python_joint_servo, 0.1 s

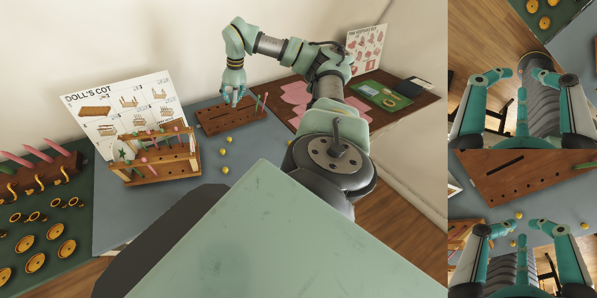R joints 83 75 -76 101 -131 120 -36, 428 -471 203, 0 1 -100, -94 -34 0, 24, tips 0 -20 147, 18 10 146, -17 10 146. L joints 108 74 -80 124 -124 140 -36, 339 367 321, 0 0 -100, 81 -58 0, 38, tips 0 27 146, 24 -14 147, -23 -14 147. Torso joints 367. Base. Head -46 54. Camera 75 -53 612, 40 -42 -81, -72 -70 0
right.servo_j([1.451, 1.311, -1.323, 1.754, -2.289, 2.100, -0.621])
right.gripper.move(0.024)
right.move_thumb(0.000, -0.020, 0.147)
right.move_index(0.018, 0.010, 0.146)
right.move_middle(-0.017, 0.010, 0.146)
left.servo_j([1.893, 1.296, -1.403, 2.168, -2.164, 2.451, -0.627])
left.gripper.move(0.038)
left.move_thumb(0.000, 0.027, 0.146)
left.move_index(0.024, -0.014, 0.147)
left.move_middle(-0.023, -0.014, 0.147)
torso.move(0.367)
base.move(0.000, 0.000, 0.000)
head.move(-0.799, 0.948)

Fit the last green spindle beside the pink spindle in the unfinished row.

right.servo_j([1.466, 1.367, -1.345, 1.602, -2.296, 2.085, -0.820])
right.gripper.move(0.025)
right.move_middle(-0.018, 0.010, 0.146)
left.gripper.move(0.039)
left.move_thumb(0.000, 0.028, 0.147)
